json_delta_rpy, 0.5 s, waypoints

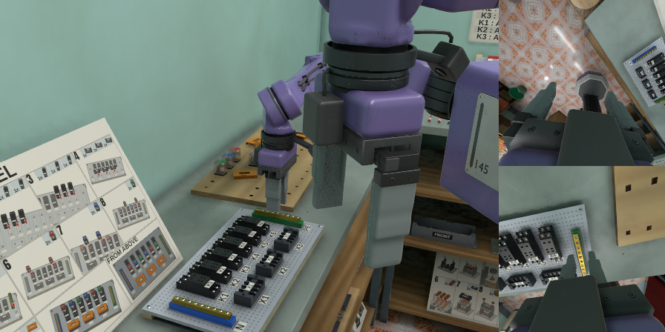R 414 -296 66, 0 0 -100, -65 -76 -1, 26. L 542 249 330, 0 0 -100, 0 -100 0, 94. Camera 743 604 549, -26 -88 -39, -96 28 1

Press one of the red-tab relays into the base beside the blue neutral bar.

{"right": {"position": {"x": -2.7, "y": -159.1, "z": 25.8}, "rotation": {"roll": -0.3, "pitch": 0.4, "yaw": 1.6}, "grip": 0.34}, "left": {"position": {"x": -0.4, "y": -0.1, "z": 0.2}, "rotation": {"roll": 0.0, "pitch": 0.0, "yaw": 0.1}}}
